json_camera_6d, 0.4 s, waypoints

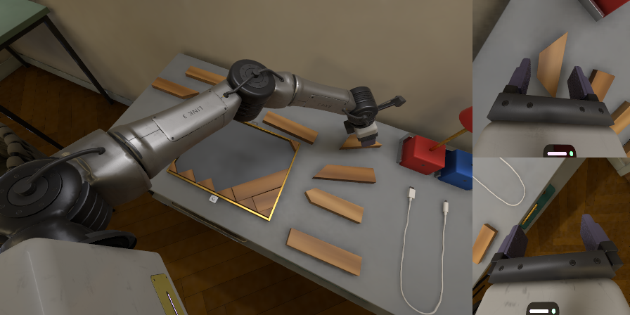R 427 430 327, 44 21 88, 42 81 -40, 94. L 425 -81 696, 54 34 77, 7 89 -45, 66. Base. Head 56 63. Camera 651, 0 -45 -89
{"right": {"position": [0.427, 0.430, 0.327], "rotation": [0.797, -0.543, -0.267, 0.419, 0.814, -0.403], "gripper": 0.094}, "left": {"position": [0.425, -0.081, 0.696], "rotation": [0.837, -0.293, -0.461, 0.066, 0.892, -0.447], "gripper": 0.066}, "base": [0.000, 0.000, 0.000], "head": [0.974, 1.106]}

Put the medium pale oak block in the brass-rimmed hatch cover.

{"right": {"position": [0.427, 0.430, 0.327], "rotation": [0.797, -0.542, -0.267, 0.419, 0.814, -0.403], "gripper": 0.094}, "left": {"position": [0.439, -0.068, 0.724], "rotation": [0.838, -0.293, -0.461, 0.066, 0.892, -0.447], "gripper": 0.066}, "base": [0.000, 0.000, 0.000], "head": [0.974, 1.106]}
